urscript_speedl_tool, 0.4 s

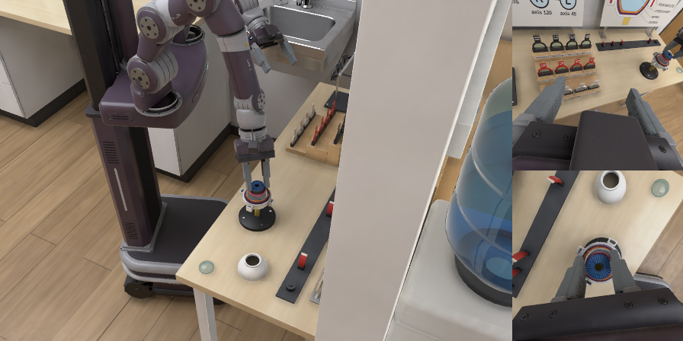R -3 924 949, 8 93 -36, -97 0 -22, 37. L 67 819 1369, 46 54 -71, -79 -11 -60, 94. Base. Camera 1062, 0 68 73, 100 1 0

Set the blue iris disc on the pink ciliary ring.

speedl(in_tool([-0.006, 0.000, 0.015, -0.01, 0.00, 0.00]), a=5) # right
rq_move(162) # right
speedl(in_tool([0.000, 0.000, 0.000, 0.00, 0.00, 0.00]), a=5) # left
rq_move(0) # left
set_base([0.000, 0.000, 0.000])
